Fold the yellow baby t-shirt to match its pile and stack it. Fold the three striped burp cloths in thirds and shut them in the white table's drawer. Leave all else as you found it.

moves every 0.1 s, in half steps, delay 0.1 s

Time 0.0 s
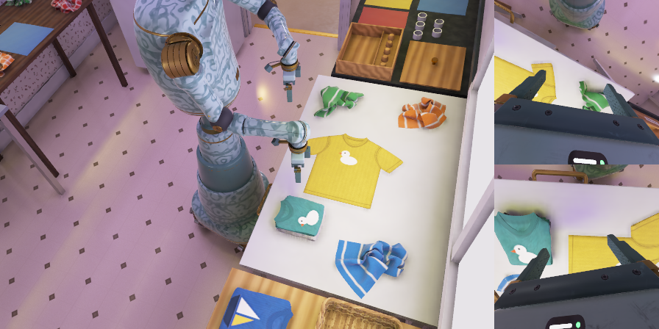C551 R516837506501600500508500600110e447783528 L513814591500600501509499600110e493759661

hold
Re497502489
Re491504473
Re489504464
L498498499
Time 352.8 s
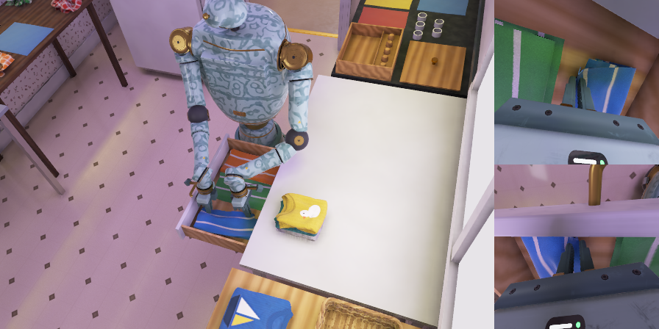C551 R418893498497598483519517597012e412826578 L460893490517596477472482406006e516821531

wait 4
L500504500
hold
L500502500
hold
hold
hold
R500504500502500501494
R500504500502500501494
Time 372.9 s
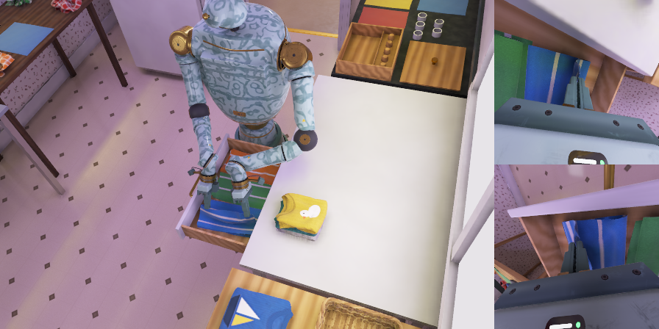C551 R419879493486586452524550583002e411833590 L461879481512583446476450417002e524813523

R508522529498500501500 L508524529
R507524527496500501500 L507524527498500501500
R508526525496500501500 L508524525495500503500
R507522521e498508522 L507522521
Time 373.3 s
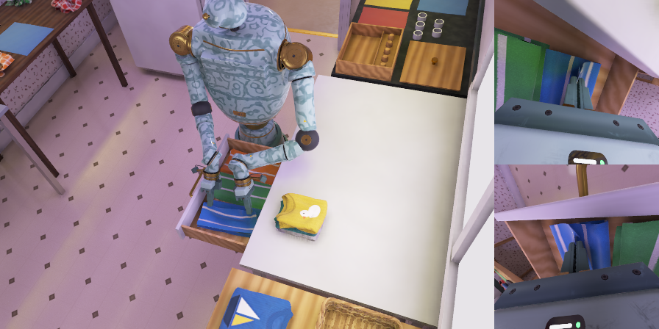C551 R420884499485585450524552582002e412836597 L463884487511583445476449418002e525816526

R504514514498500501500 L504516514
R500506506 L500508506498500499500
hold
hold
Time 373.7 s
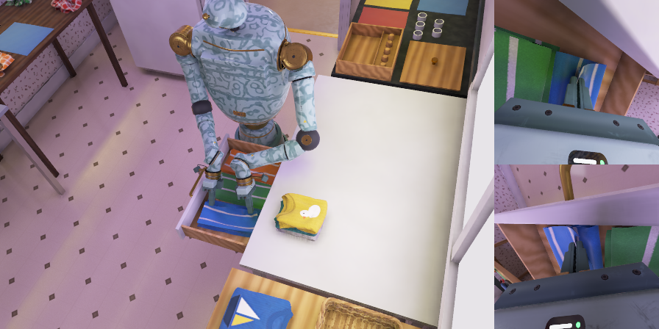C551 R421887502485584449524554581002e412837600 L463887490511582444476447419002e526818528

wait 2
R503500503 L501498502500502500500
R504500507500502500500 L503500505
R505500512500504500500 L502500507499504502500
R504500514500504500500e492504508 L502500509499504502500
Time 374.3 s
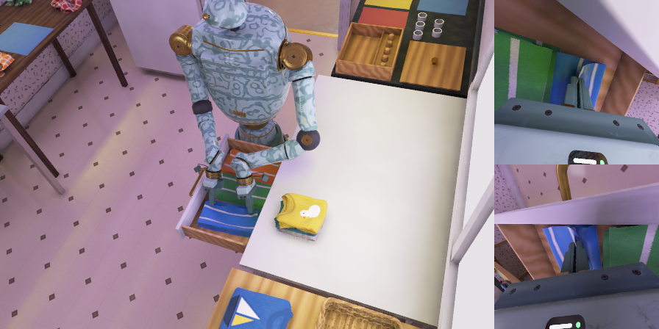C551 R421887503484585449524553581002e412837601 L464887490510582443475447419002e527818528

R505500512 L502500507500504500500
R502500509500502500500 L503502505
L501500502
hold
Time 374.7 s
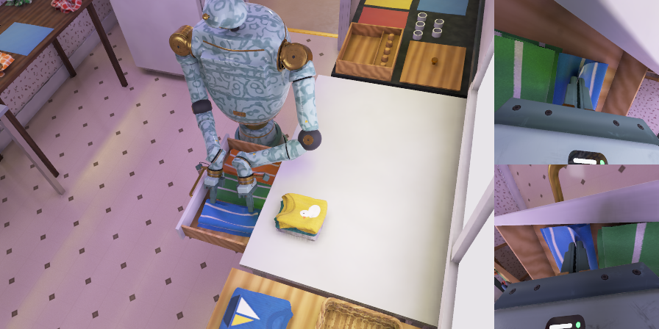C551 R422888505483585449526553580002e412838602 L464888491509582443474447420002e528818528

hold
R500500500
R500500500500500500522 L500498500500500500522
hold
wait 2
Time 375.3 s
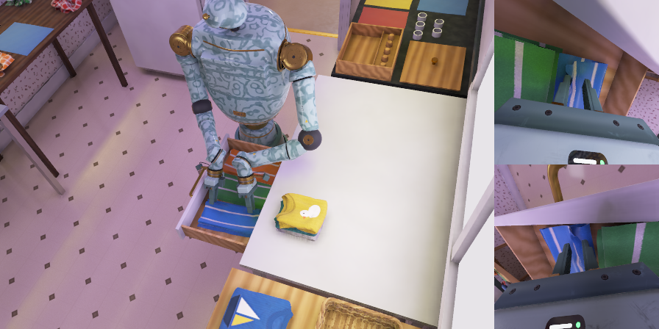C551 R422888505483585449526553580024e412838602 L464888491509582443474447419024e528818528

hold
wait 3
R502498507502500499500 L502500509502502501500
R506494516505500497500 L504498516504502499500
R508490525507502496500 L508492523509500498500
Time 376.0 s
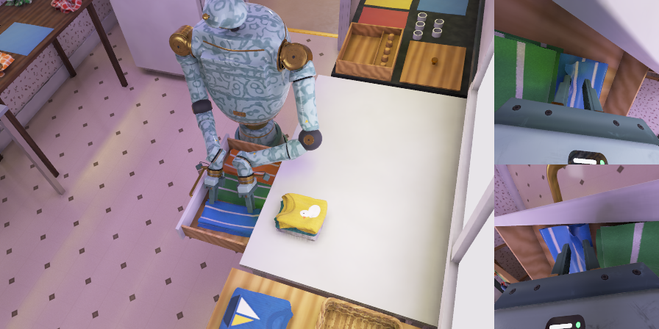C551 R422887506484585450526552581024e412838603 L464888492508582444473448419024e528818528

R508486529511502497500 L508486529512500495500
R510480530516500496500 L508480531514500494500
R509472527519500493500e488498490 L509472527517500492500
R505460518519502493500e482494476 L507460519519500493500
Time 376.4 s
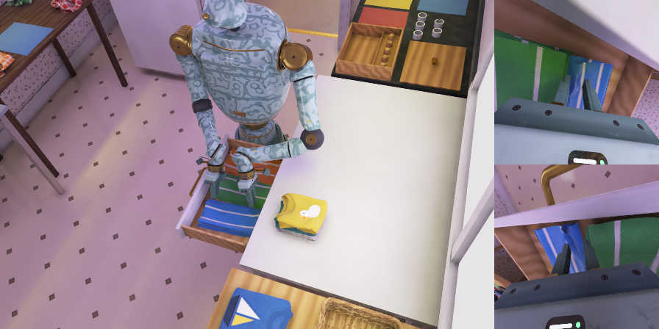C551 R424884512486590458528544585024e412839604 L466884498511587452471456415024e530818528

R502448507519502493500 L502448507519502493500
R500432500519502493500 L500434500518502495500e497470472
R499422498519502493500 L499424496518502495500e494464469
R499430498516502496500 L498430493514500494500
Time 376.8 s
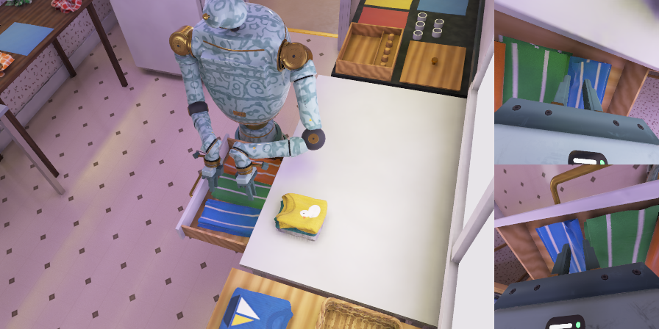C551 R425872513491595471531531590024e408837598 L466872500514592463469469410024e531815525

R499446496511500497500 L498446493510500494500
R499470498 L499472496
L501490498
R500498500
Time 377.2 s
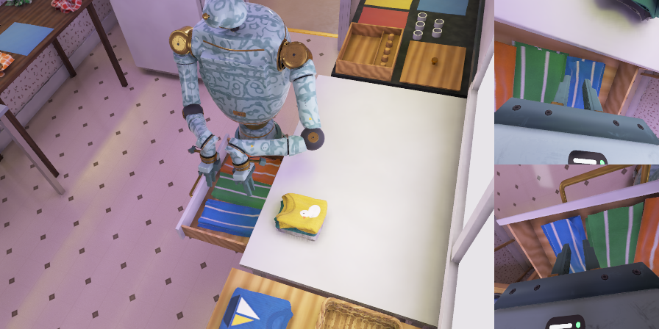C551 R424863513492597477532524592024e404833589 L466863498517594469467476409024e530809521

hold
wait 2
R493496509498502499476 L500476500501502502500
R484492520497502497500 L502452499501502504500
R472490532495502495500e468512533 L509430498498502506500
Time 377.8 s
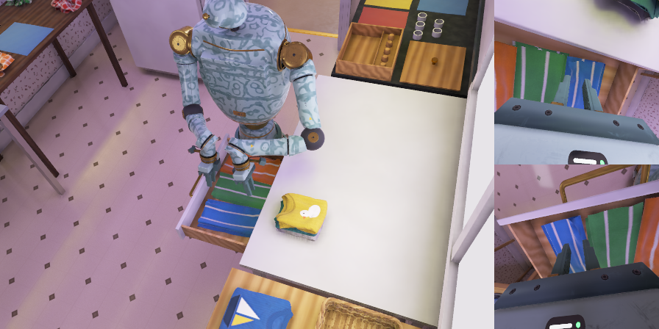C551 R424862513492597477532524591013e403833590 L466862498516594470467476409024e530809520

R466490538495502495500e462514541 L513422497498502506500
R459494543493502496500e465516550 L518422495498502506500
R454498545493502496500 L525428492498502506500
R449502548495502495500 L537436494498504508500
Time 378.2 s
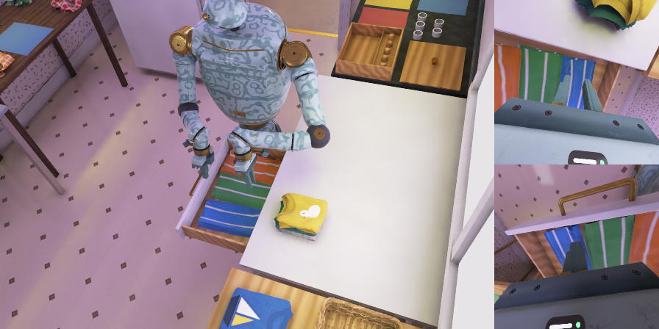C551 R417861521496596473535527590000e396836598 L468846497511594468467473410024e535801516

R447508550495500495500 L549444495496504507500
R442518552495500495500 L566452495496502507500
R440522552495500496500e486508579 L574458496495502509500
R451520542495500496500e503506565 L565470497496502507500
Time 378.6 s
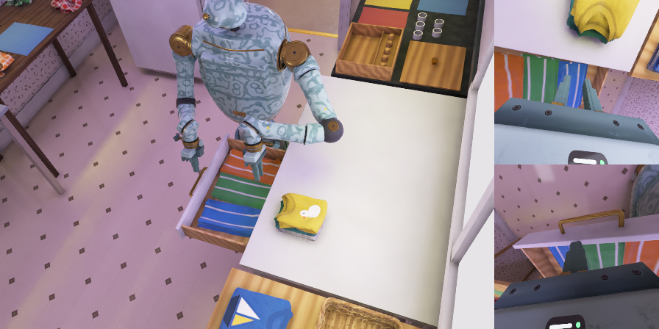C551 R404863533500595468537529588000e391839618 L481833496504594465467468411024e553792518

R465516530e518506547 L548482499
R481510517e518504524 L525490499
R492504506500502500500e509502507 L509498498500500500500
hold
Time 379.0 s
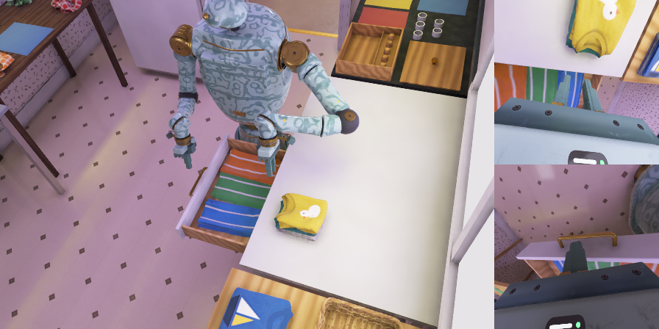C551 R397866538502594466537531588000e394840624 L489829496501593464467466412024e560790521

hold
hold
R499500502 B500500501
R497500503 B500500503
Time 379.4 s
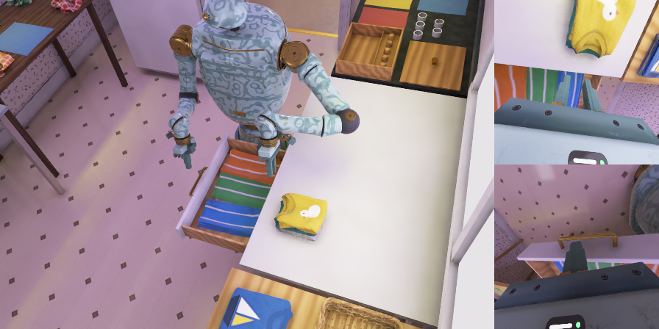C551 R397866538501594466538531587000e394840624 L489829495501593464467466412024e561790521

R494498507500502500500 B500500506
R492498508500504500500 B500500508
R489500511500504500500 B500500510
R486500513500504500500 B500500511
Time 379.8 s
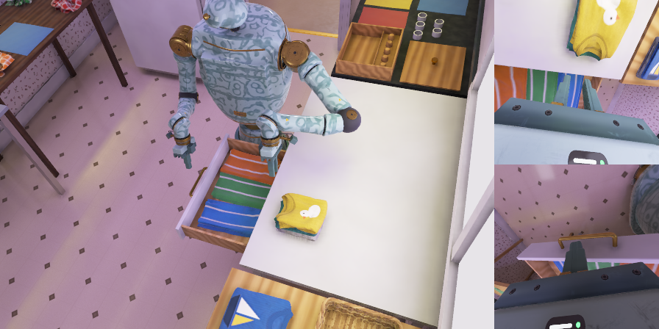C551 R397866538501594466537531588000e394840624 L492829496502593464469466411024e563790523

R486498515500506500500 B500500514
R483498516500506500500 B500500516
R480500519500508500500 B500500517
R480500521500508500500 B500500518
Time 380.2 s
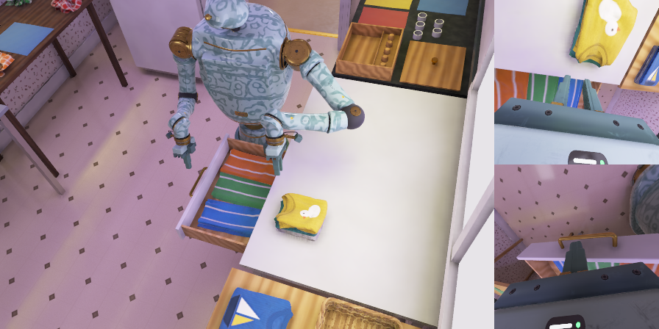C551 R397866538502594466538531587000e393840624 L497829497503593464473466410024e567790528

R477500523500508500500 B500500520
R477500523500508500500 B500500522
R475500524500510500500e491496525 B500500523
R475498524500510500500 B500500523
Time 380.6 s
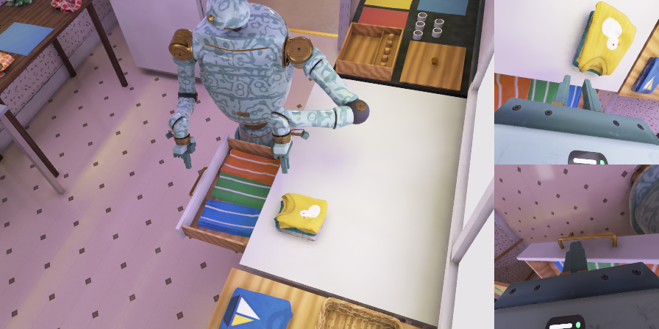C551 R397866538502594466538531587000e392840624 L505830499506593464479466408024e572790534

R474500526500510500500 B500500524
R474500526500510500500 B500500524
R474500526501510502500 B500500525
R472498525501510502500 B500500524
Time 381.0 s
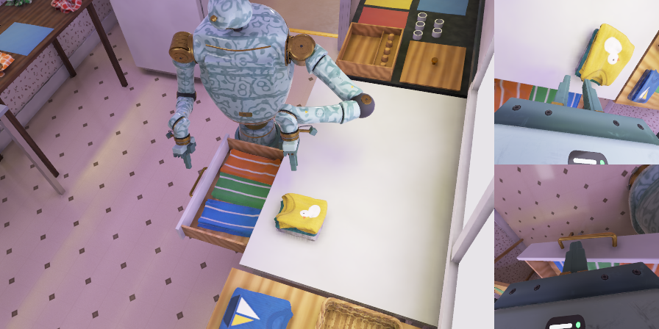C551 R397866538502594466538531587000e391839625 L512829501508593464484466407024e577790540

R472498525500508500500 B500500524
R475500524500508500500 B500500524
R475500522500510500500 B500500523
R477500523500510500500e497492526 B500500522
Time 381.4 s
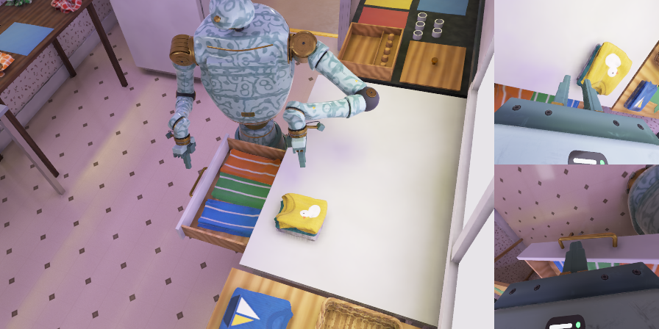C551 R397866538502594466537531588000e391838625 L521829505510593465491466406024e582790548

R477500523500508500500 B500500521
R478500521500508500500 L499498502 B500500520
R480500519500508500500 B500500518
R483500518500506500500 B500500517
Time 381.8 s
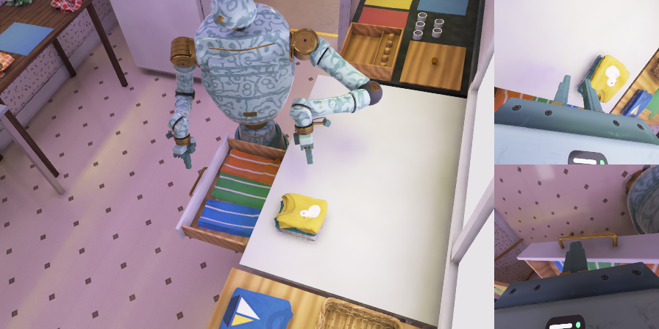C551 R397866538502594466538531587000e390836625 L528829508513593466497466406024e586790555

R483500516500506500500 B500500515
R484498512 B500500513
R489498511500504500500 B500500511
R491500510500504500500 B500500509
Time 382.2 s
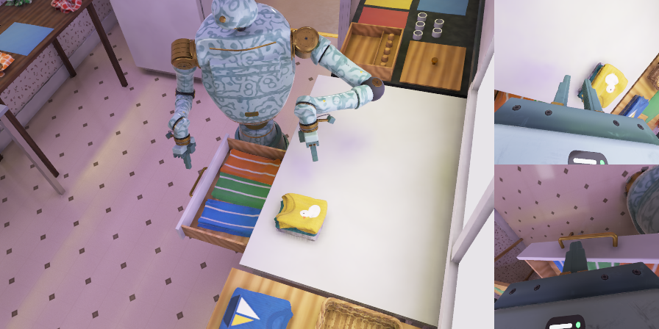C551 R397866538502594466537531588000e391836625 L532829511514593466501466406024e589790560

R494500507 B500500506
R496500505500502500500 B500500504
R497500503
hold
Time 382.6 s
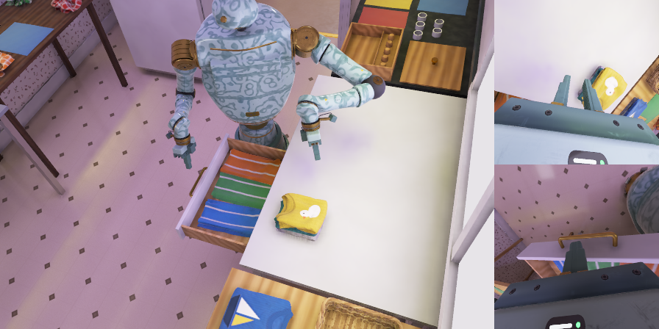C551 R397866538502594466537531587000e391835626 L534829512515593467502466406024e590790563

hold
R499516496
R496536491
R495552488
R496558486
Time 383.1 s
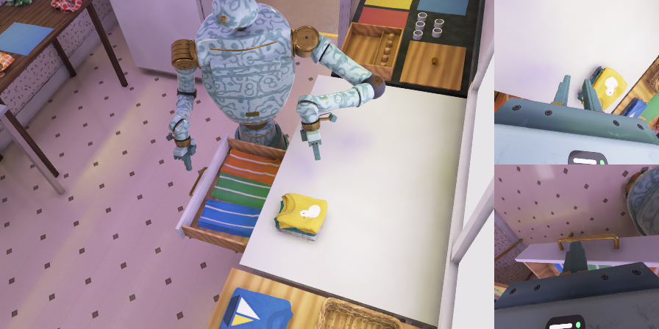C551 R397870537502594466538530588000e393836625 L534829512515593467502466406024e590790563

R498556491499498502500e523504498
R499550496e516502500
R502546499500500500500
R504542499
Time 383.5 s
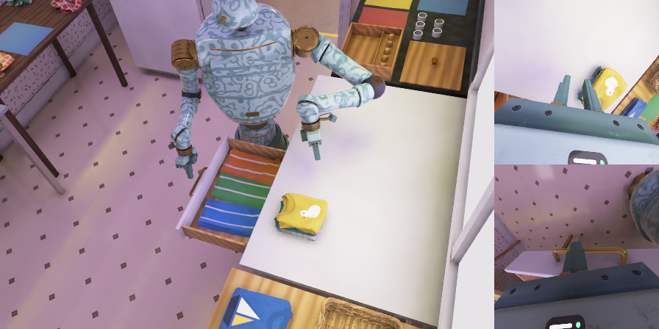C551 R396882535502594466537531588000e399837625 L534829512515593467502466406024e590790563

R506534500
R506524500
R509512496
R512504495
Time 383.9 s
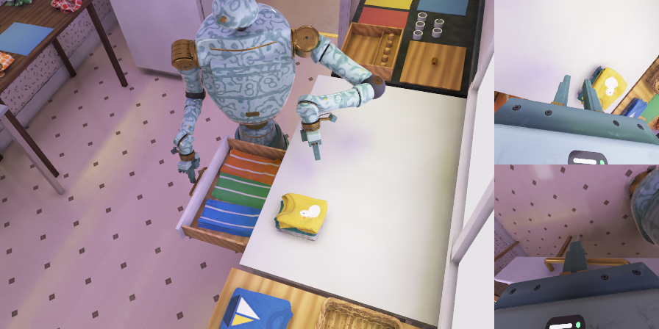C551 R398890534502594466537531588000e403837625 L534829512515593467502466406024e590790563

R514500494498500499500
R518498495
R523498492499500498500
R537500487497500495500
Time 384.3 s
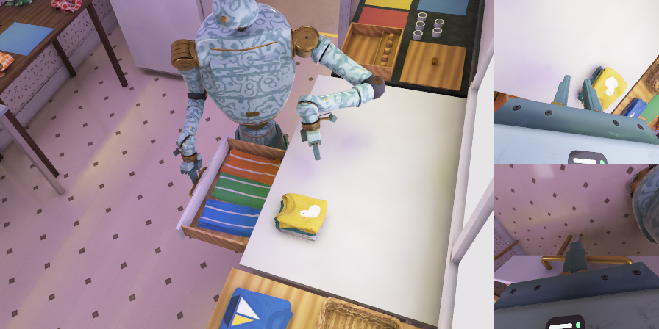C551 R400890533501594466537531587000e405838624 L534829512515593467502466406024e590790563

R548500484496500493500
R555500480496500493500e525502491
R560500479496500493500e524502490
R560500479496500493500e518504488
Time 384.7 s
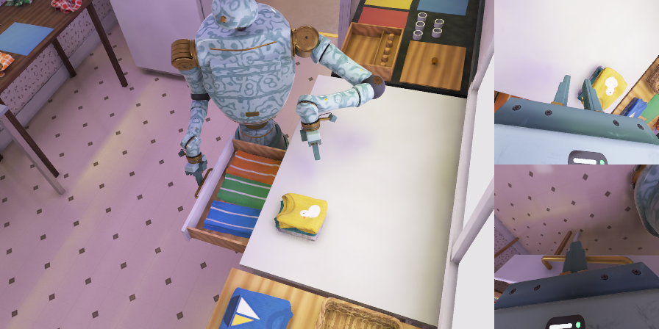C551 R407890530504593464539532586000e410838623 L534829512515593467502466406024e590790563

R562500478494500492500e518504488
R562500478494498492500e511502489
R560500479494498492500e502502486
R560500479496500493500e498504485
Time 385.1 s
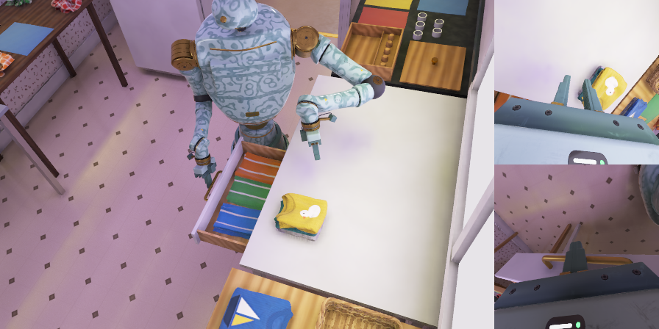C551 R420890525509591460540534585000e413839620 L534829512515593467502466406024e590790563

R560500479496500493500e508504486
R562500480496500493500e511504484
R562500480494500492500e505504483
R560500479494500492500e499504481
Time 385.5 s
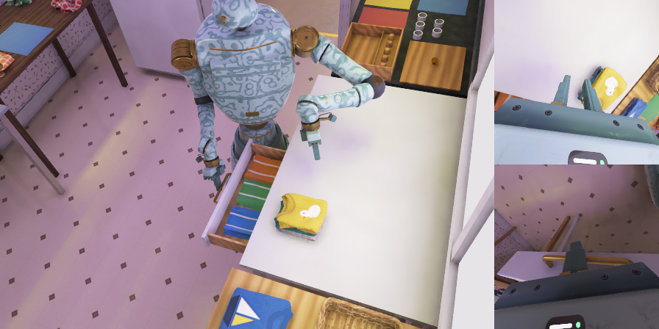C551 R430890522512589457542535584000e414839617 L534829512515593467502466406024e590790563

R560500479496500493500e498504479
R560500479496500493500e501504475
R562500480494500492500e512502478
R560500479493500494500e514502479
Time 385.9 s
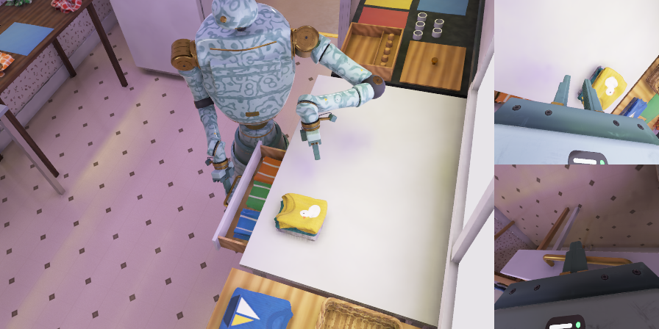C551 R441890517516587454544536582000e413840613 L534829512515593467502466406024e590790563

R560500479496500493500e507502475
R559502481496500493500e502502471
R557502481496500493500e500502471
R553502482495500495500e504502472
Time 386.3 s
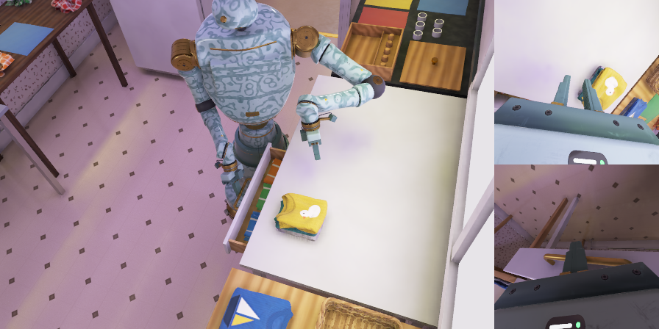C551 R452890513519585450546537581000e415841608 L534829512515593467502466406024e590790563

R550502483495500495500e513500477
R550502483495502495500e513500477
R550502485495502495500e508500473
R547502486497500495500e502500471
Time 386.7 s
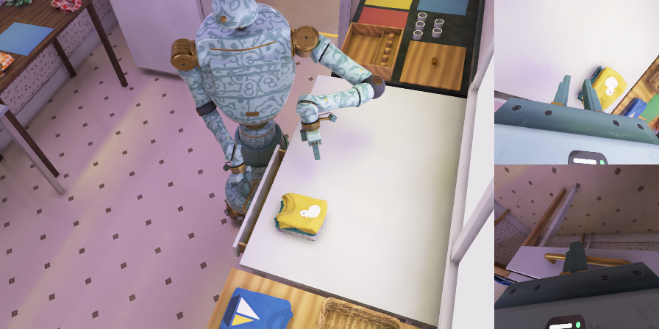C551 R462890509522582447548538579000e416841603 L534829512515593467502466406024e590790563

R539502488497500495500e501500475
R529502494e501500482
R516502496
hold
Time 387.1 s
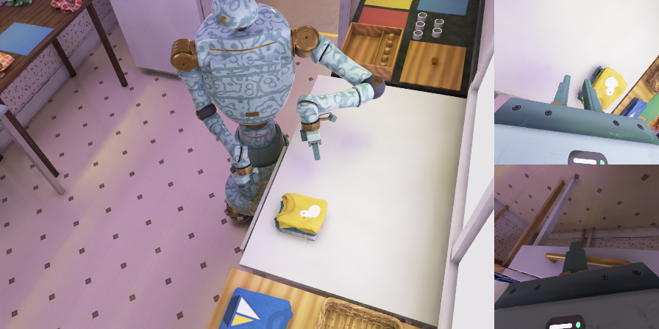C551 R469890507524580445550538578000e416841598 L534829512515593467502466406024e590790563

R506502502
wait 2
R508502500
R511502499
R513502499
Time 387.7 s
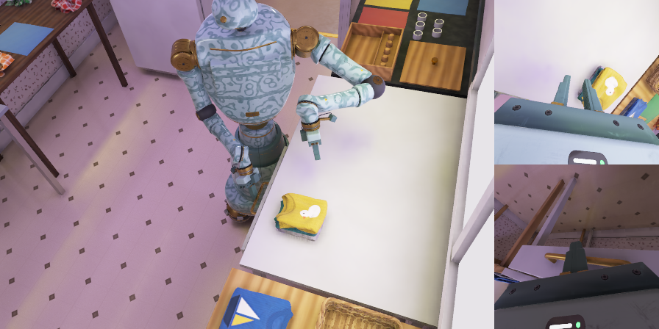C551 R470890507524580445550538578000e417841597 L534829512515593467502466406024e590790563

R513502499
R513502497501500498500
R515502498
R515502498e504498493
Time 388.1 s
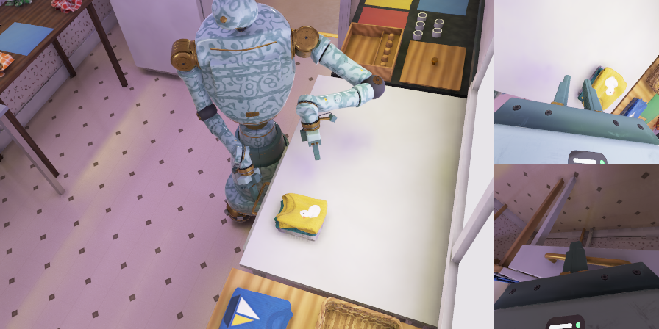C551 R471890506525580445550538578000e418841596 L534829512515593467502466406024e590790563

R515502498e501498490
R515502498500500500500e503498490
R515502498
R515502498
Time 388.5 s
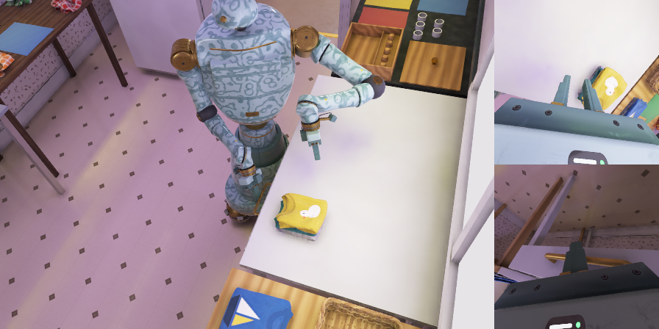C551 R473890506525580445550538578000e418840595 L534829512515593467502466406024e590790563

R515502498
R515502498e504500493
R515504500498500499500e499500489
R513504499
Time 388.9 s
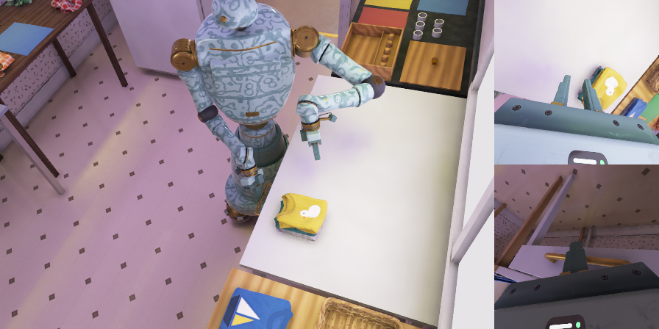C551 R475890505525580445550538578000e419840594 L534829512515593467502466406024e590790563

R513502497
R516500496
R516498496e504498487
R513500497e499498487
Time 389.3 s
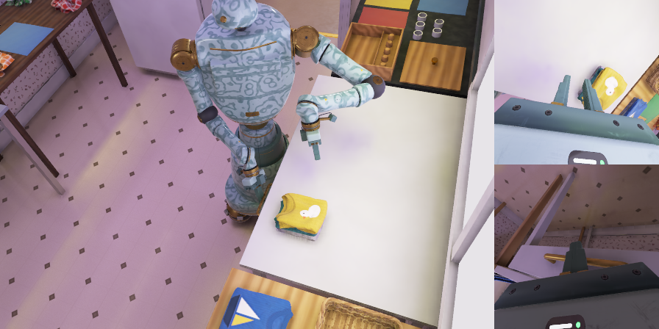C551 R476891504525579445550538578000e419840592 L534829512515593467502466406024e590790563

R500500500e505500505
hold
hold
R501498502
